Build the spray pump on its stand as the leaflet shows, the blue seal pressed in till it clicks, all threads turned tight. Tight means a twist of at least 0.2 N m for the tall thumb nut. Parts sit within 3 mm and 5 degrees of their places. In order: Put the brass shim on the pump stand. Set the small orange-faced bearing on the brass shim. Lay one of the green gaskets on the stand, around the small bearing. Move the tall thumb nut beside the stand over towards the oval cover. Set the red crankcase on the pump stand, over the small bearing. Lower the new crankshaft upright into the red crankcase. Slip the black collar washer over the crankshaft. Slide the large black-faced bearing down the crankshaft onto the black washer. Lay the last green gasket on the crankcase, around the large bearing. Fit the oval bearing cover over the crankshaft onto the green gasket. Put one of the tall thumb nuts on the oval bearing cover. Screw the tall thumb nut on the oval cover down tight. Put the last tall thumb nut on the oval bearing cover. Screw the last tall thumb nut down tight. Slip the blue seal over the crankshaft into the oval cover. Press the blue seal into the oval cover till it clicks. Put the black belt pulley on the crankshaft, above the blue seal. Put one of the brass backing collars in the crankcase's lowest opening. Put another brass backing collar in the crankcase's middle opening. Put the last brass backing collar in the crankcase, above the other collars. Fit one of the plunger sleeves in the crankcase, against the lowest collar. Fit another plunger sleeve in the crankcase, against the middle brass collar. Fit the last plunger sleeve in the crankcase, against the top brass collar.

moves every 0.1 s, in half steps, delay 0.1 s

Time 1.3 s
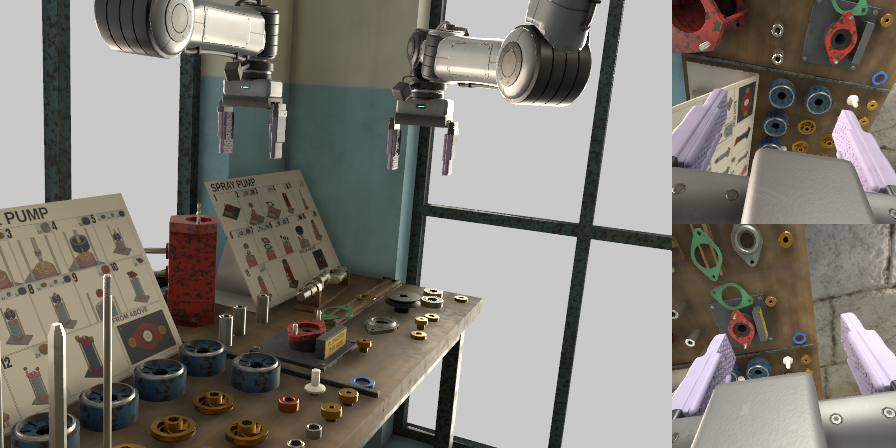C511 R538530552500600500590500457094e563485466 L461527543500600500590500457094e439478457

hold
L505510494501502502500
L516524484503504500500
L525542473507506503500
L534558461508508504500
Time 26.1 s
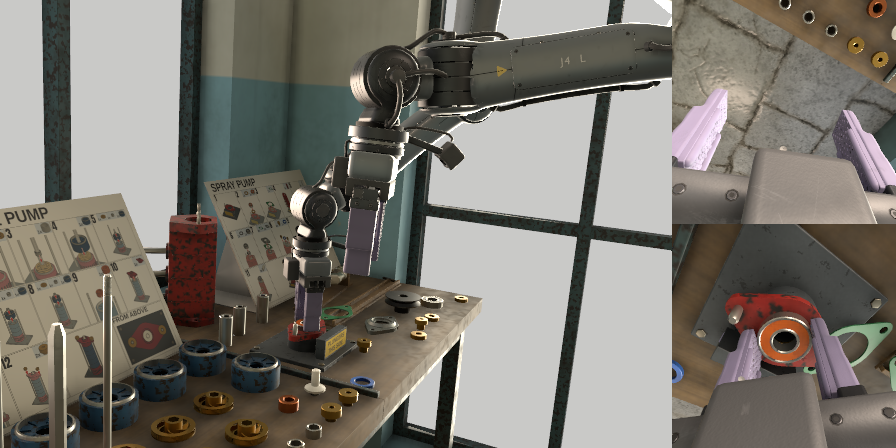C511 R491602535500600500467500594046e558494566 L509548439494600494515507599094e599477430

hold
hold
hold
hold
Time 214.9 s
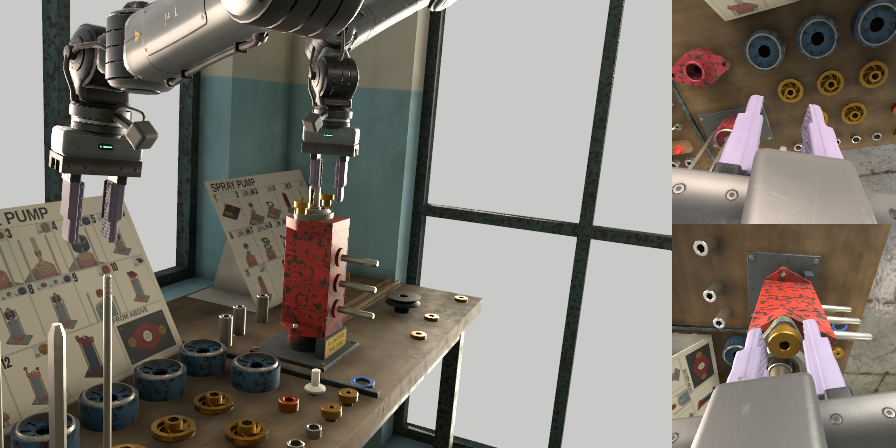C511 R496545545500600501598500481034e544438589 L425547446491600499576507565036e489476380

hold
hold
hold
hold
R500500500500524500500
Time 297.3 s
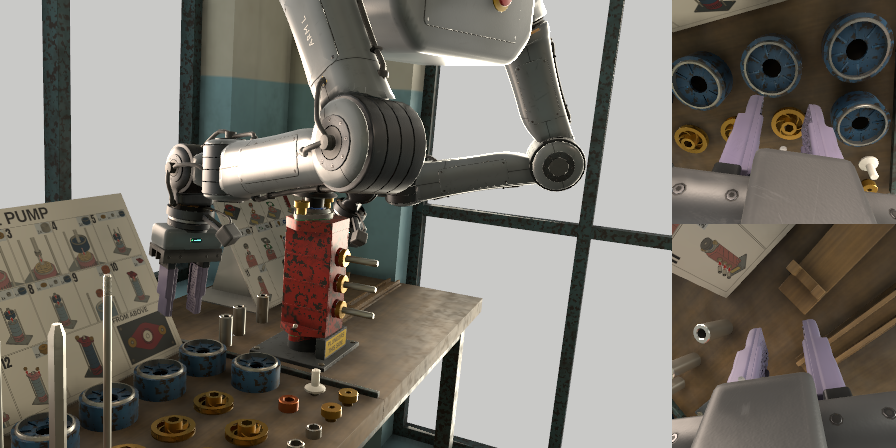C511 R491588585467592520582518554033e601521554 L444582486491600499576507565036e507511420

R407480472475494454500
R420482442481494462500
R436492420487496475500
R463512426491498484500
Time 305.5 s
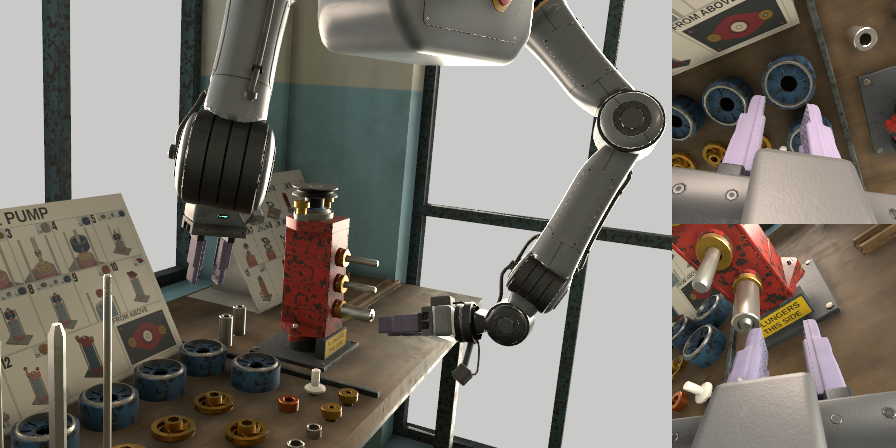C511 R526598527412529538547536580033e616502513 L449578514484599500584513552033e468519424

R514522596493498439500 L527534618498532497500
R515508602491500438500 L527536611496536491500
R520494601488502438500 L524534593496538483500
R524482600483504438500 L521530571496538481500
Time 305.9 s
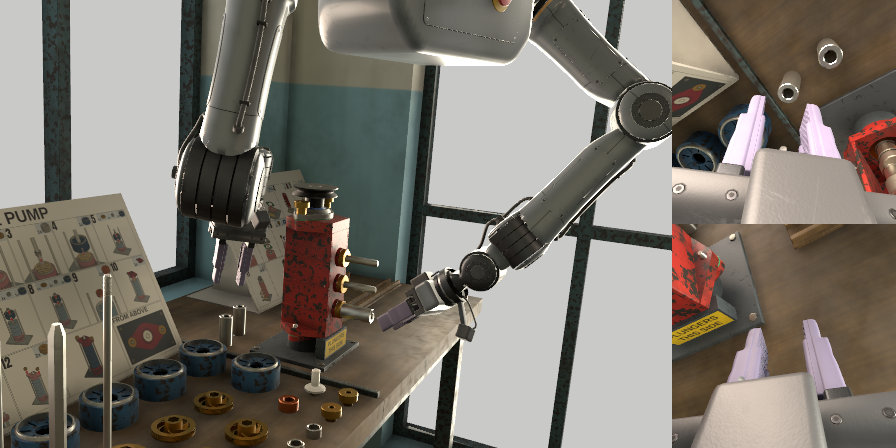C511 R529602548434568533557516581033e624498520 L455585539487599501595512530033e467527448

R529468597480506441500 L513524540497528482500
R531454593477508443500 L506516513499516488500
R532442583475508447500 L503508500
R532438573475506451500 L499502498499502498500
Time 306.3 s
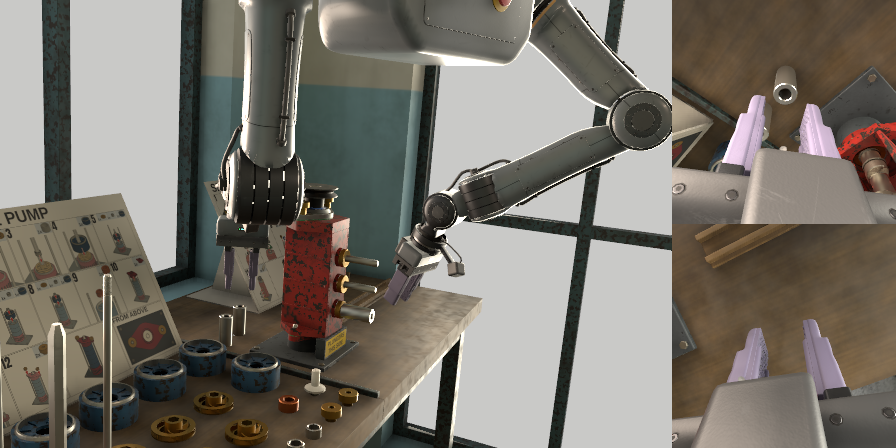C511 R535595570472593523564500577033e624501528 L458591549499600500600501509033e477529461

R529448555481506462500
R523464533485504476500
R512482511492502489500 L500500497
R504496502
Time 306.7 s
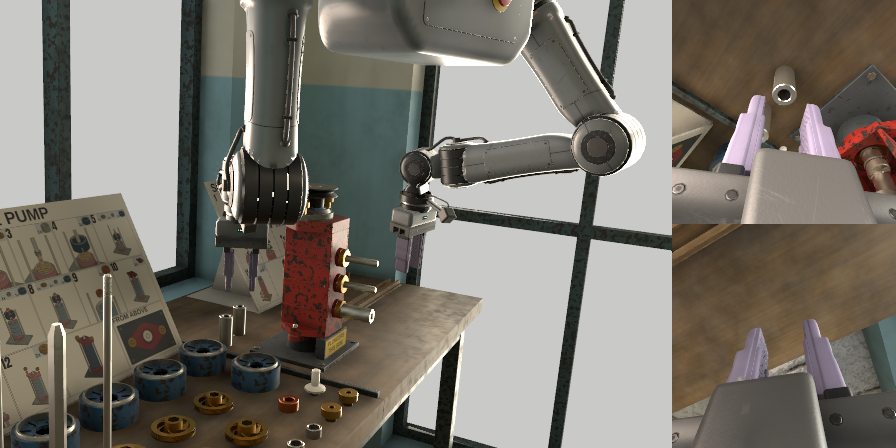C511 R541583583499600510565493575033e608511519 L458591549500600499600500508033e478529461

hold
hold
hold
hold
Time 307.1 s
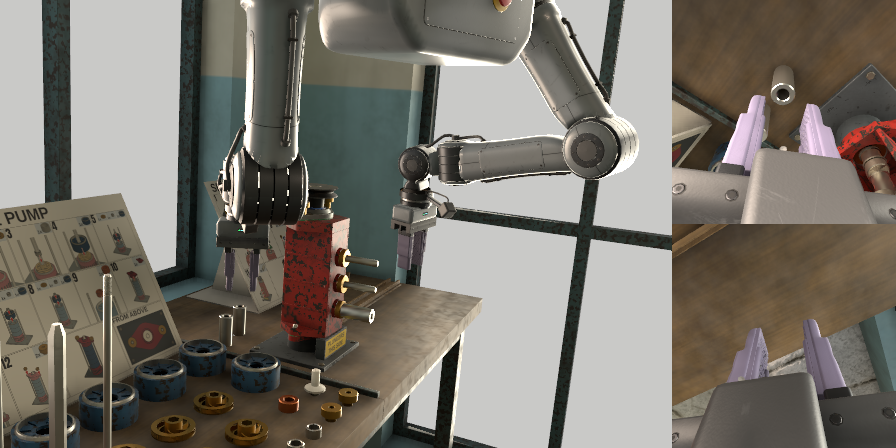C511 R542583583501600509566493575033e607511519 L458591549500600499600500508033e478529461

L499500498
R499502498
hold
hold
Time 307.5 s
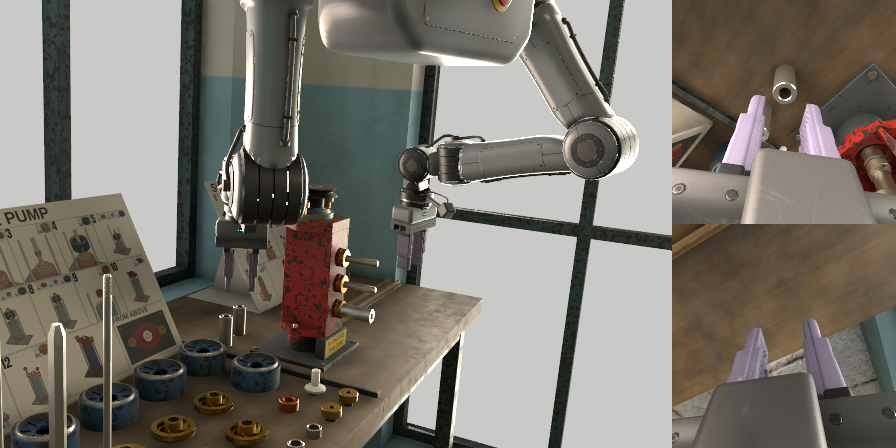C511 R542583583501600509566493575033e607511519 L458591549500600499600500508033e478529461

L500504500
L501526502
L501548504503500500500
L500556503
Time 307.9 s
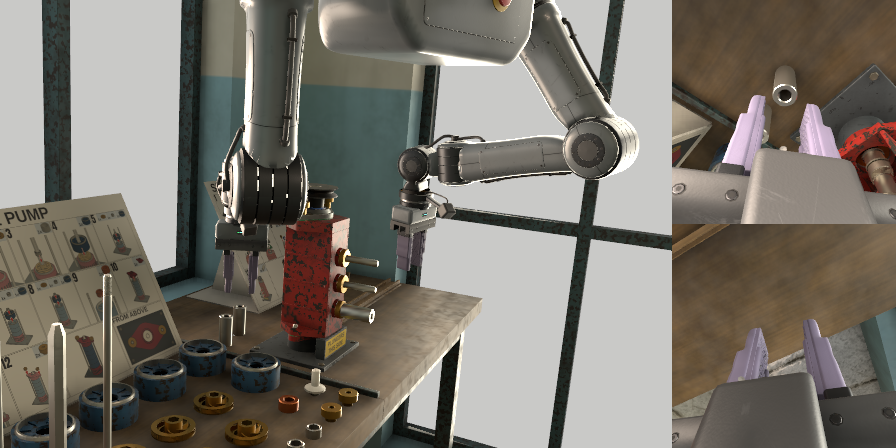C511 R542583583501600509566493575033e607511519 L458595549500600500600500508033e477529461

L500554500
L501544502
L501532502
L500516500
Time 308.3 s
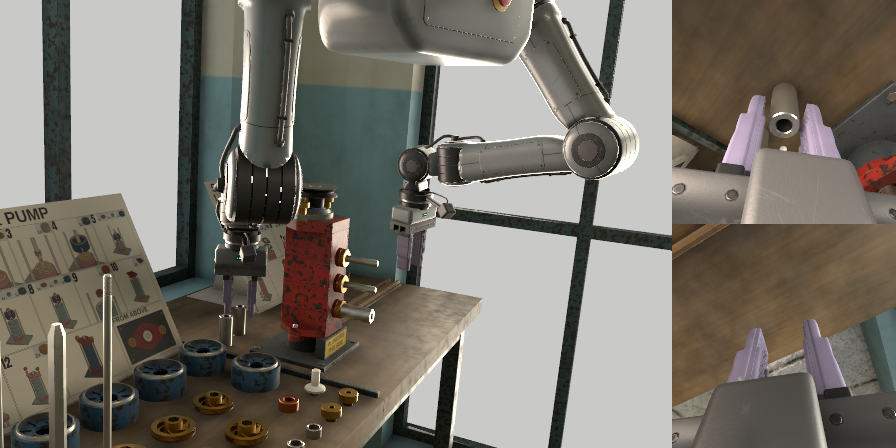C511 R542583583501600509566493575033e607511519 L458606549500600500600500508033e475529463

hold
hold
L500500500500500500486
hold
hold
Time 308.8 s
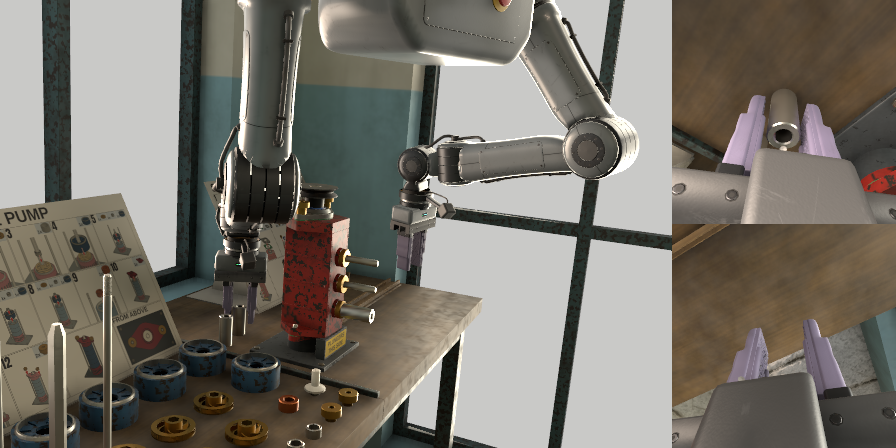C511 R542583583501600509566493575033e607511519 L458607549500600501600500508033e475529463

hold
hold
hold
L500498500500500500492
hold
L500500500
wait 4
L501498502
hold
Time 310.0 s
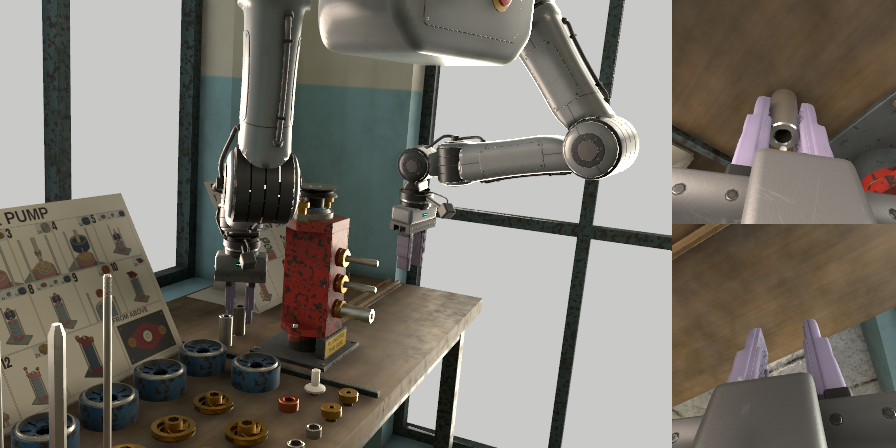C511 R542583583501600509566493575033e607511519 L458607549500600501600500508024e475529463

hold
hold
L498470501
L500438500
L500422500
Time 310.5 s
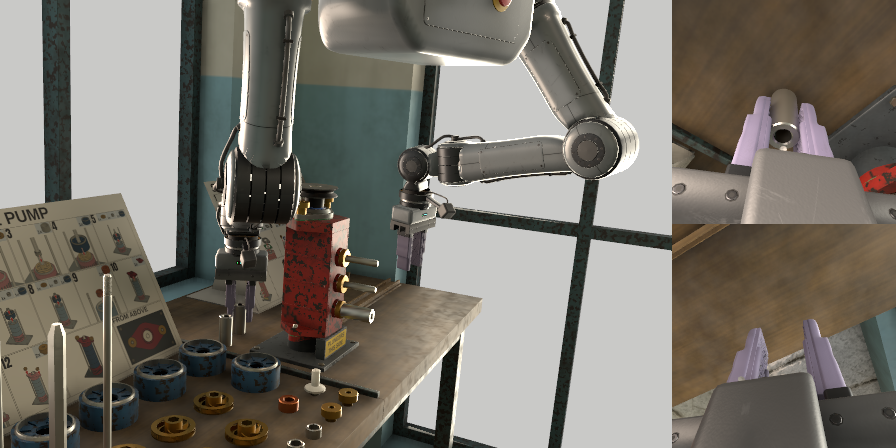C511 R542583583501600509566493575033e607511519 L458604549500600501600500508024e476529463

L500422500
L500434500
L500452500
L500476500
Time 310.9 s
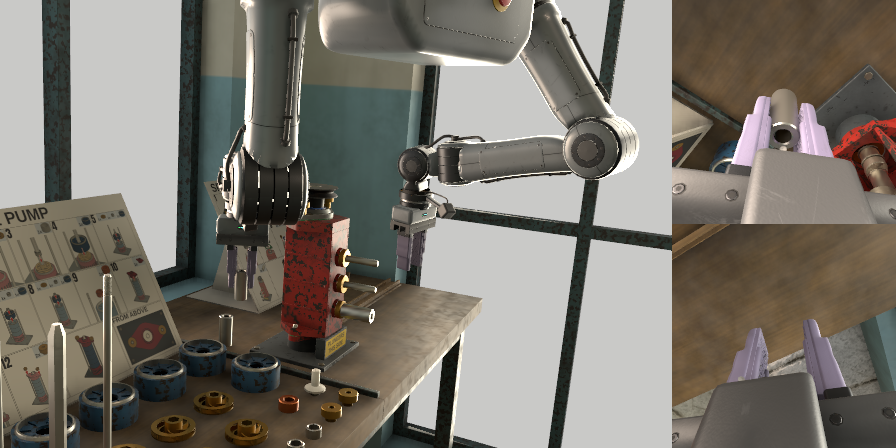C511 R542583583501600509566493575033e607511519 L458588549500600501600500508024e478529461

hold
hold
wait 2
B500500503
B500498512
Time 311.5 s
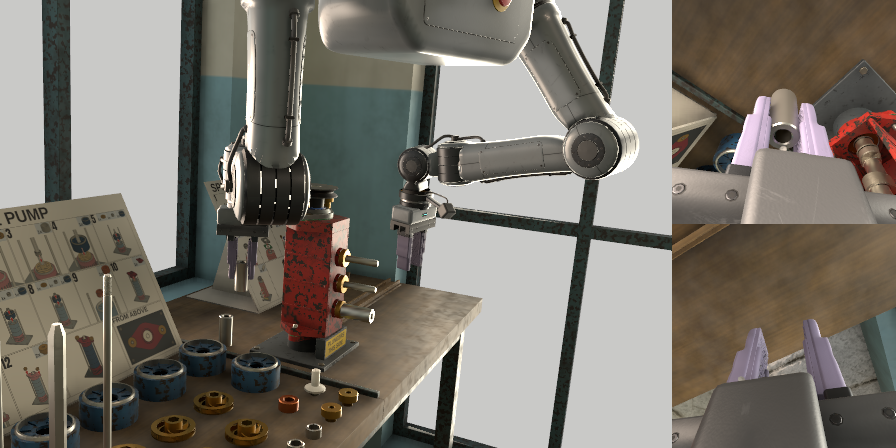C511 R542583583501600509566493575033e607511519 L458585549500600501600500508024e479529461

B500494524
B500490536
B500487547
B501485557
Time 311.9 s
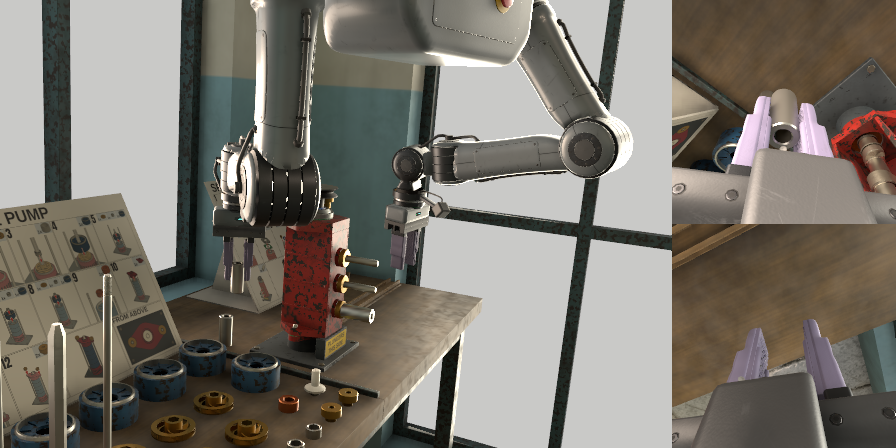C511 R537583585500600509560493579033e607511526 L457585546500600501599500515024e483529459

B501483565
B501482570
B501481573
B501481575
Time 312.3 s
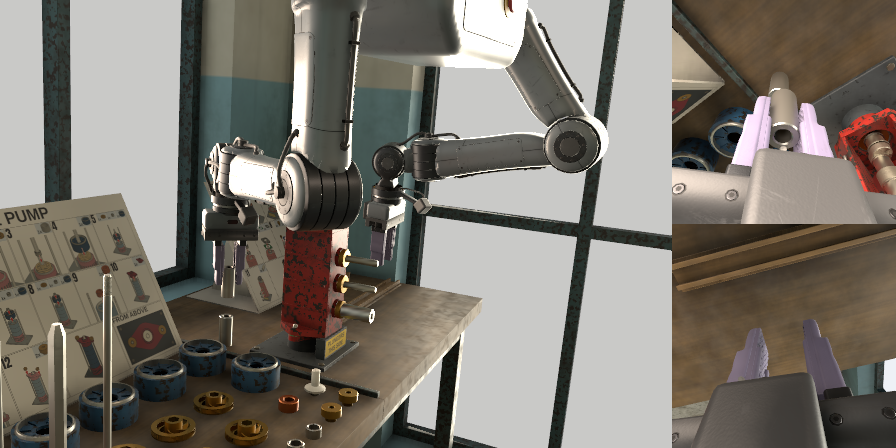C511 R524583592499600509541493591033e604511552 L453585536500600501593500536024e500529457

B501481574
B501482571
B501483565
B501485558
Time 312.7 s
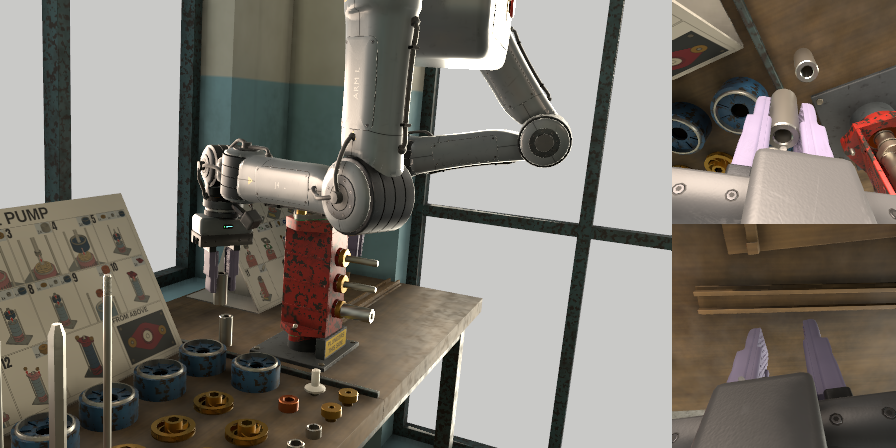C511 R510583595497600508523493597033e598511569 L452585526500600501584500554024e512529457

B501488549
B500490538
B500493526
B500497514
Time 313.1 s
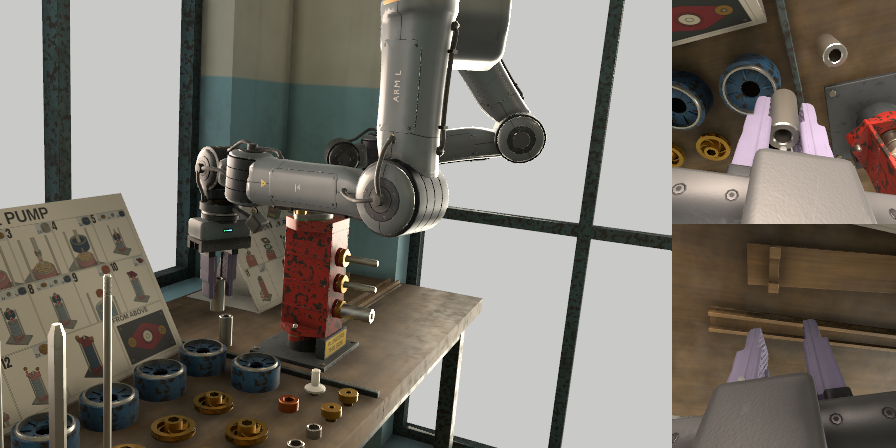C511 R499583595496600508507493599033e590511583 L453585518499600501575500566024e522529460

hold
L498498497
hold
hold
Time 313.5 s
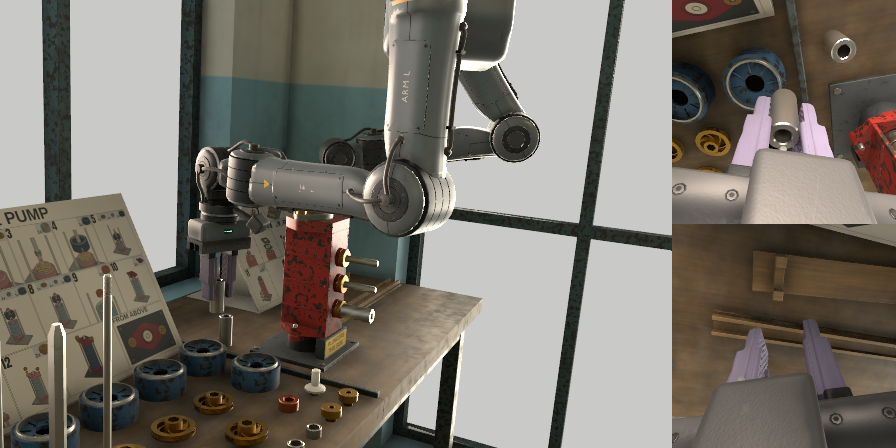C511 R498583594495600507505493600033e588511585 L453585516500600500573500568024e524529460

hold
hold
L504472495502504503500
L509446489507510510500
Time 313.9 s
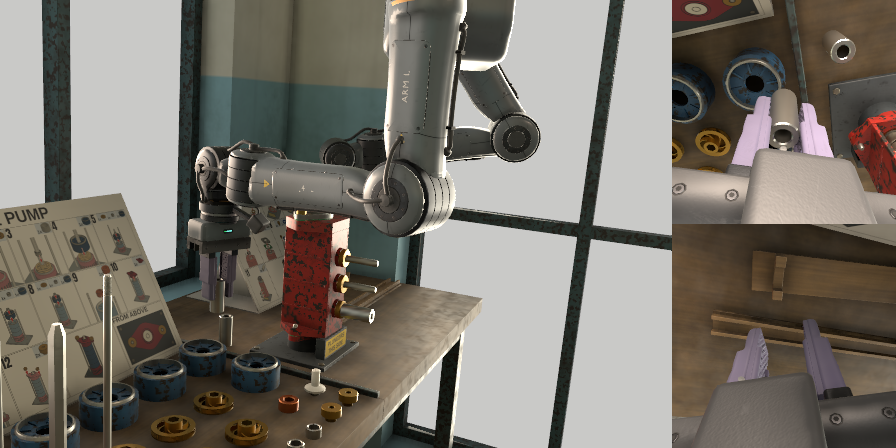C511 R497583595495600507505493600033e588511585 L453584517499600501574500568024e524529460

L528442473515522521500
L547450459523532533500
L566462451526534540500
L578472455527530542500e617426354
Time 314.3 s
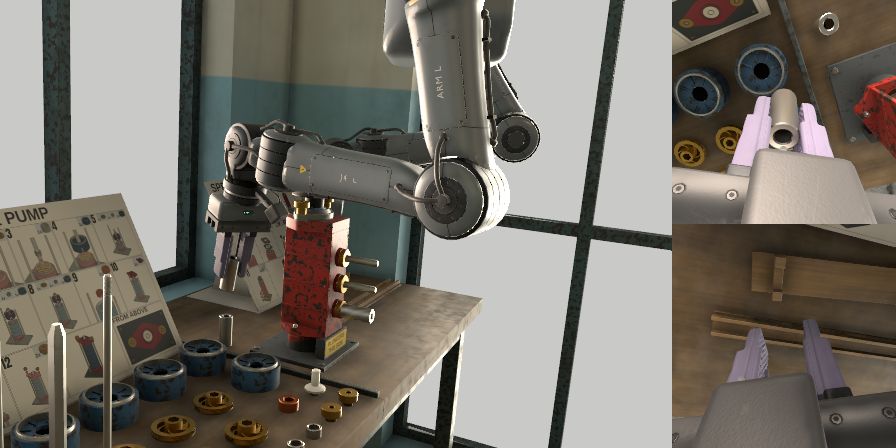C511 R497583595495600507505493600033e588511585 L460572510481597516584507554024e539526450

L585480464528526544500e601400345
L590486471527520545500e585384364
L593494476522514545500e575382398
L597500481522510548500e544396417
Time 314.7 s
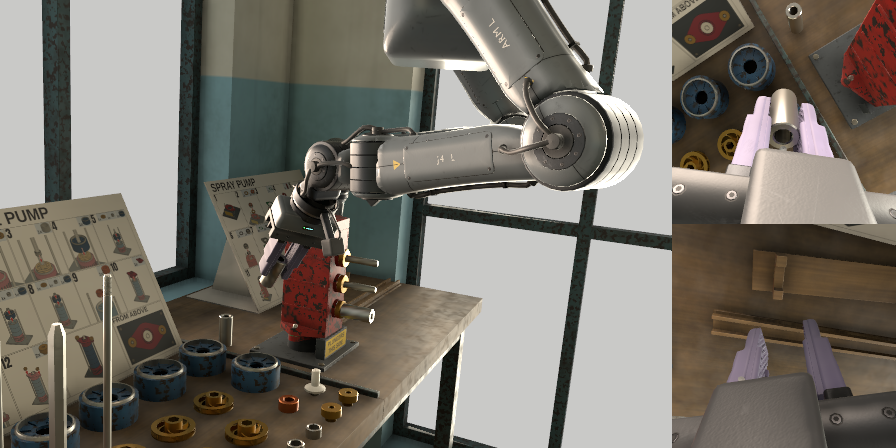C511 R498583595495600507505493600033e588511585 L480568502457581540587527541024e561506419

L602508489520506549500e518424438
L607512495517504552500e515456472
L609514506512500552500e526488513
L611518515509496555500e534516545
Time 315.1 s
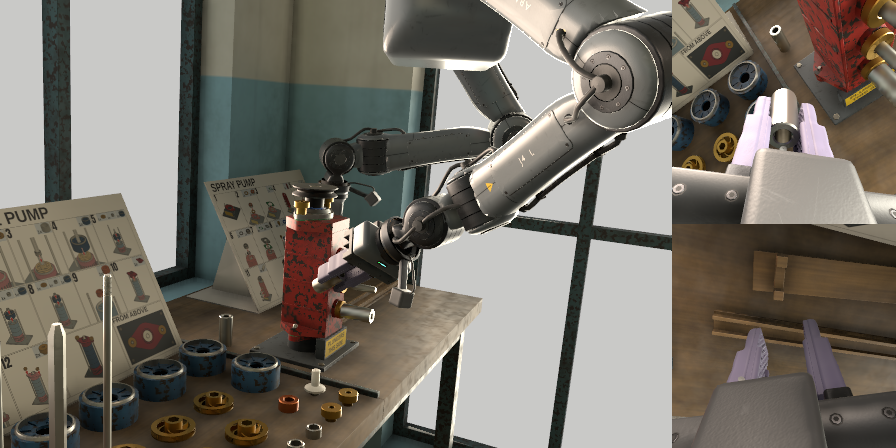C511 R497583594495600507505493600033e588511585 L503570500433553552574552542024e568489406

L605520524505494555500
L597522534502494555500
L583522542498492553500
L563522548494490551500
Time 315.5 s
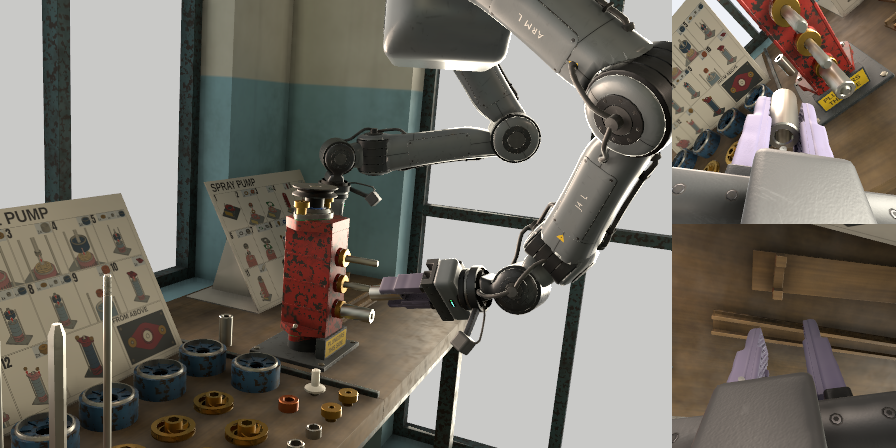C511 R498583595495600507505493600033e588511585 L525575505416520550545576547024e578494422

L536518551493492539500
L501512543495496523500
L481508525498498511500
L481504511
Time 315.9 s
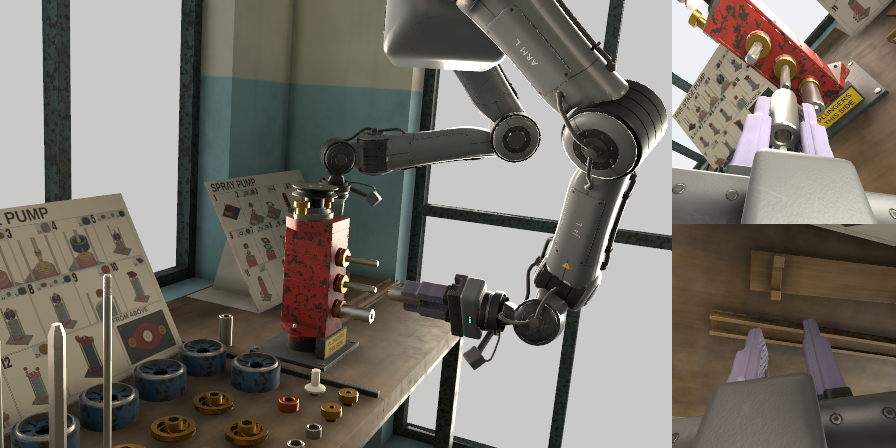C511 R498583595495600508505493600033e588511585 L531578515411500545523587545024e582503448

L489500505
hold
hold
hold
L486500505
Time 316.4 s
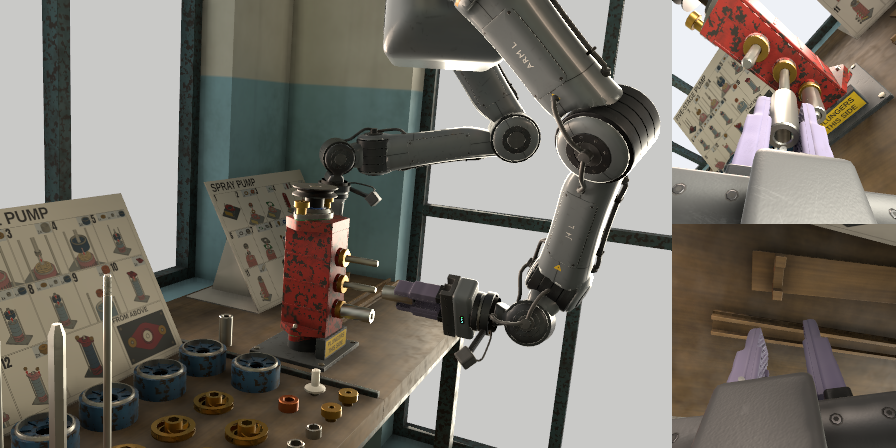C511 R498583595495600507505493600033e588511585 L529579516411499545522586545024e580504450

L474500511498498501500
L465500517
L465500520
L455500522
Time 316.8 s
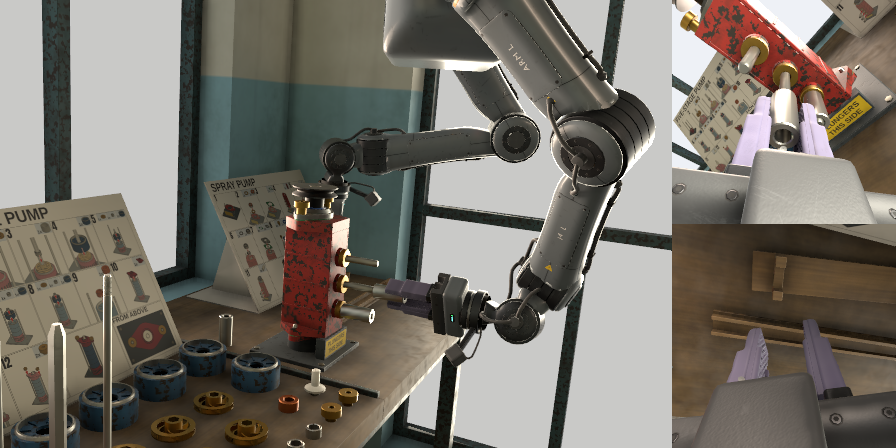C511 R497583595495600507505493600033e588511585 L525579519410499544521587545024e579506450

L448500524
L453500521
L467498516
L484500509
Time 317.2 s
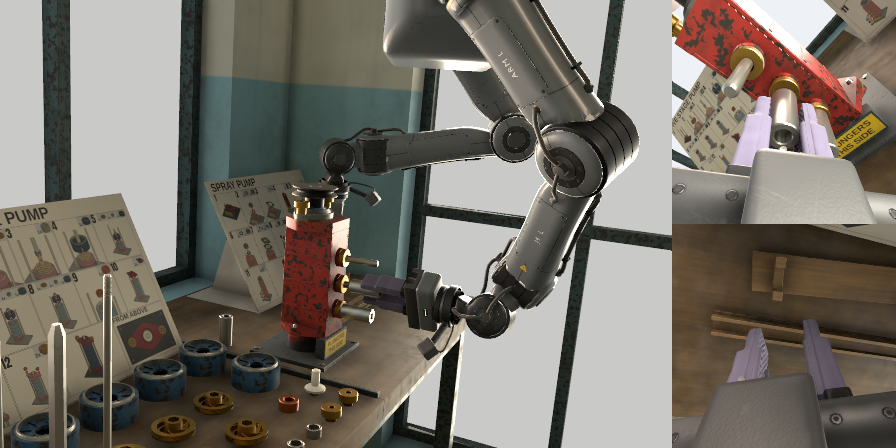C511 R497583595495600507505493600033e588511585 L514579524410499544521587545024e574510450

hold
hold
hold
L497500500500500500510
L497500500500500500509
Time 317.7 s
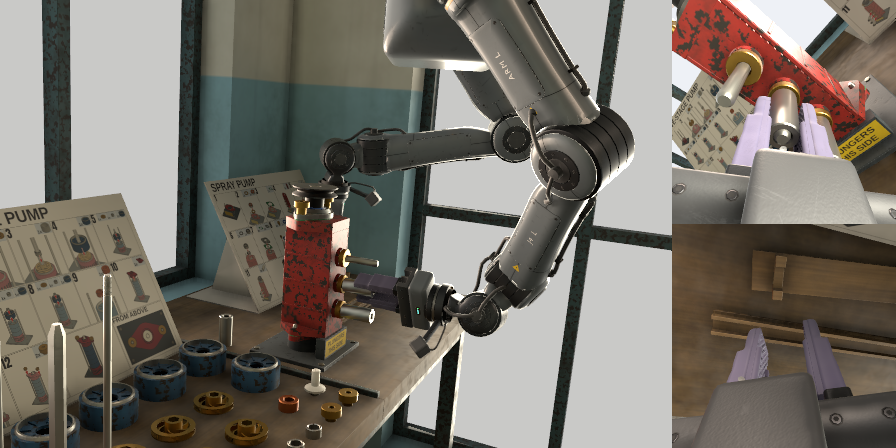C511 R498583595495600507505493600033e588511585 L513579525410500544521587545024e574510450

hold
hold
hold
hold
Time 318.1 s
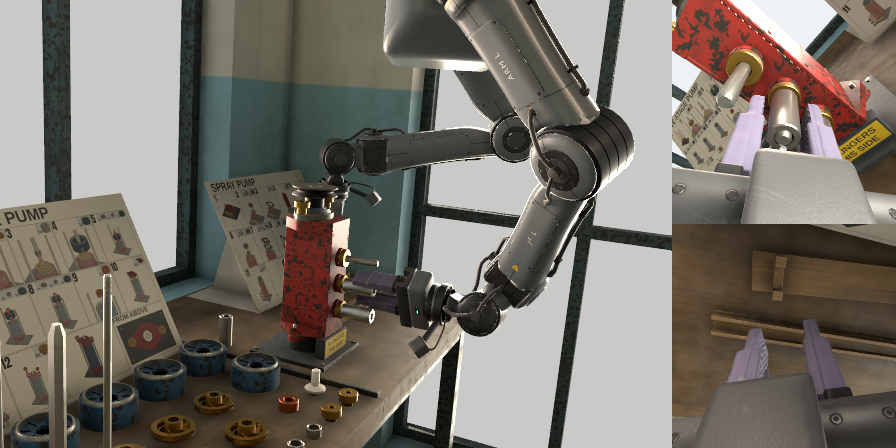C511 R497583595495600507505493600033e588511585 L512579525410500544521587545033e574510450

L517500493
L544500479
L559500466502502496500
L554500455504502488500
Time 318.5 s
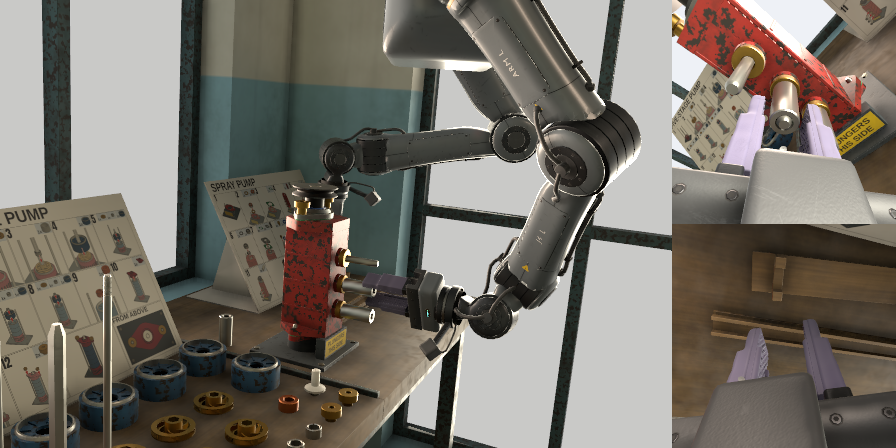C511 R497583595495600507505493600033e588511585 L518579522410500544522587545033e575509450

L517498444502504479500
L473496434502506472500
L434496434500508466500
L411496443498508462500
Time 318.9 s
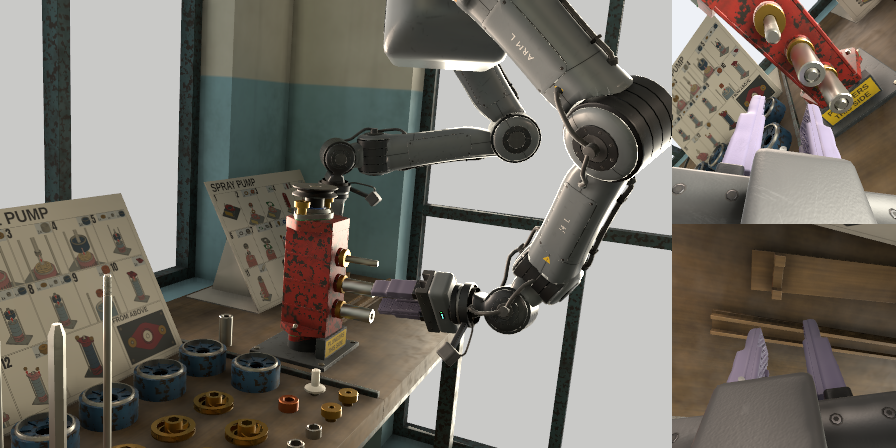C511 R498583595495600507505493600033e588512585 L518578509413515548539580545033e577502434

L397496458493508463500
L390496472488510462500
L388500486484510460500
L388502498480510458500
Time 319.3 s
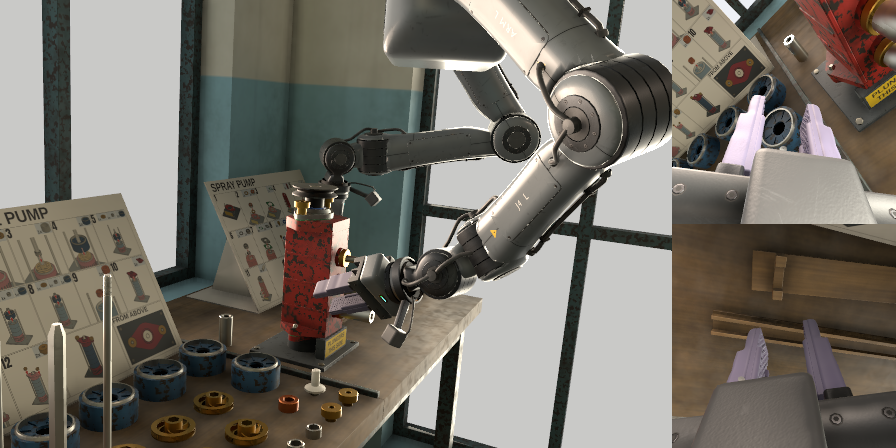C511 R498583595495600507505493600033e588511585 L495578500425542551563568536033e565498412

L393506514478510455500
L398510528472508454500
L407514541467506453500
L422516553465506454500
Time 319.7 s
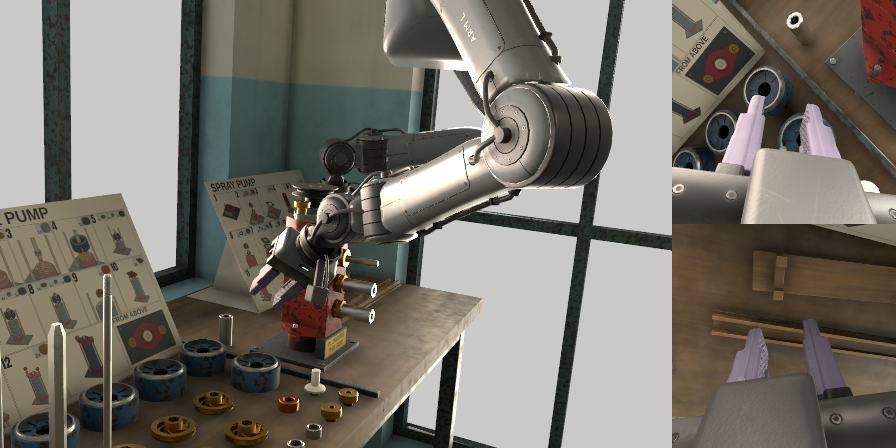C511 R497583594495600507505493600033e588511585 L472579505448573544585548520033e549505408

L435516558463504455500
L448518561464502457500e433580655
L460520568464500459500e443562680
L473524573464498459500
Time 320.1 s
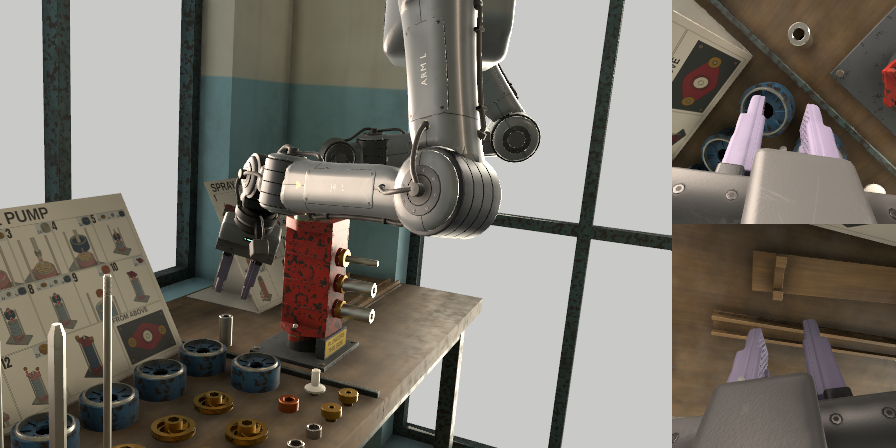C511 R497583595495600508505493600033e588511585 L456583520480596519598519509033e528527443

L485528579465498461500
L489528561474500474500
L495528538486500488500
L503522515
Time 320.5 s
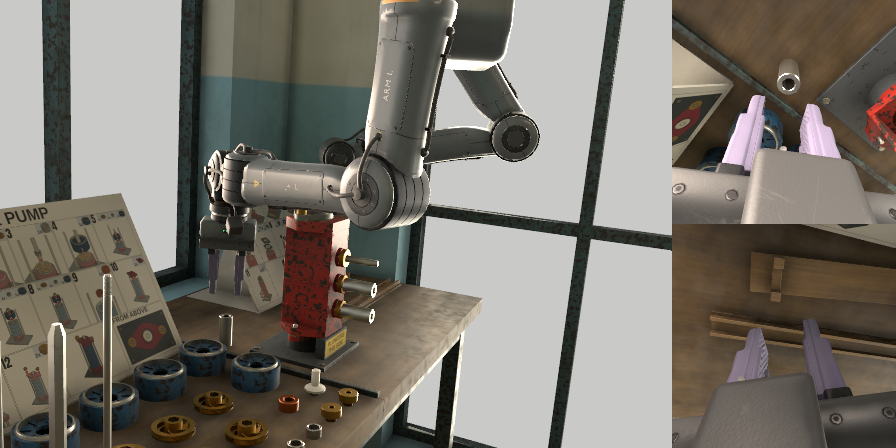C511 R497583595495600508505493600033e588511585 L454589534499600500600501508033e514528467

hold
hold
hold
L500528500
L501554502
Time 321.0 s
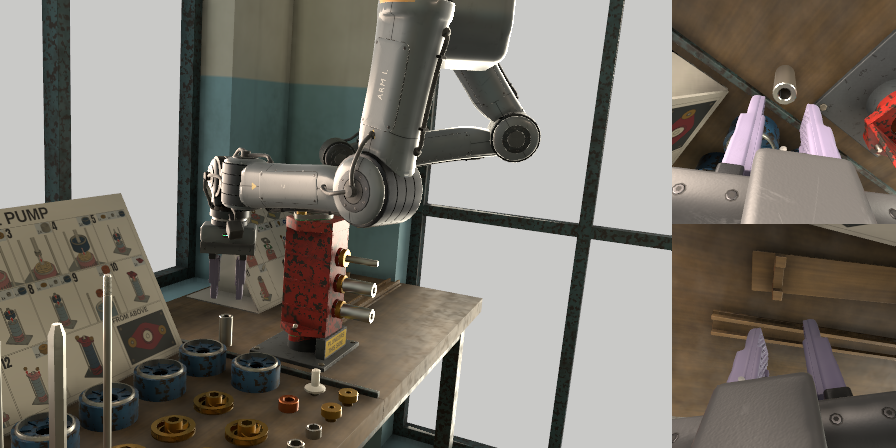C511 R497583595495600507505493600033e588511585 L454590534500600500600500508033e514528468

L500560500
L500554500
L500544500
L501532502
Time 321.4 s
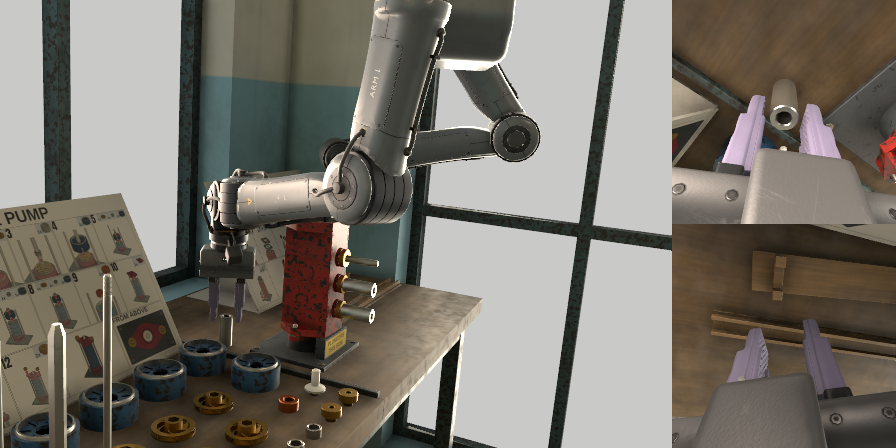C511 R498583595495600507505493600033e588511585 L454603534500600500600500508033e510528467

L500516500
hold
L500500500
L500500500500500500486
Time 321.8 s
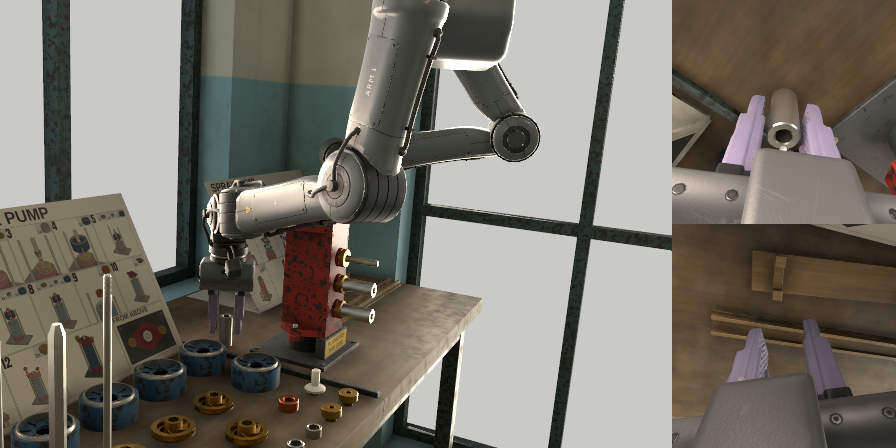C511 R497583595495600507505493600033e588511585 L454607534500600500600500508033e508528467

hold
hold
hold
hold
hold
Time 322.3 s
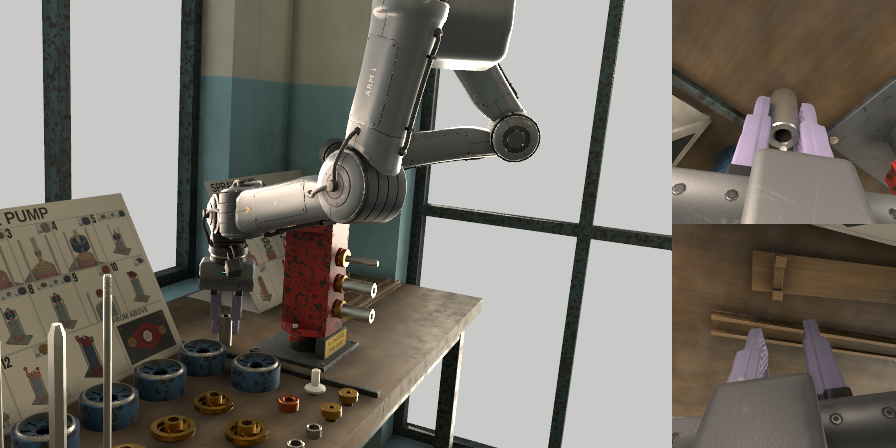C511 R498583595495600507505493600033e588511585 L454607534500600500600500508025e508528467

L501500502500500500491
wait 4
L499462496
L498424490505500504500
L497410468519504516500
